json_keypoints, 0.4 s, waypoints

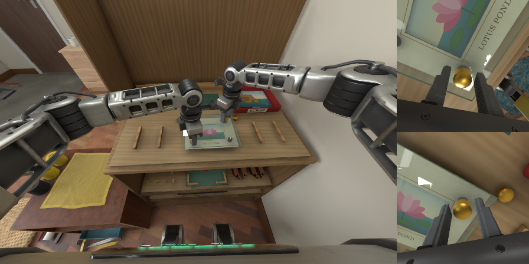R 545 -135 848, 0 0 -100, 70 -71 0, 36. L 430 16 848, 0 0 -100, -96 -27 0, 36. Base. Camera 116 -1 1273, 63 -1 -78, -2 -100 0
{"right": {"points": [545.6, -134.8, 968.2, 525.6, -115.1, 848.2, 564.9, -154.8, 848.1]}, "left": {"points": [430.2, 15.6, 968.5, 403.5, 8.2, 848.4, 457.4, 23.2, 848.5]}, "base": [0.0, 0.0, 0.000]}

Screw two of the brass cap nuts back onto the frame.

{"right": {"points": [545.3, -134.6, 968.5, 517.8, -140.2, 848.5, 572.6, -129.6, 848.4]}, "left": {"points": [430.7, 15.5, 968.6, 422.0, -10.8, 848.5, 439.6, 42.4, 848.7]}}
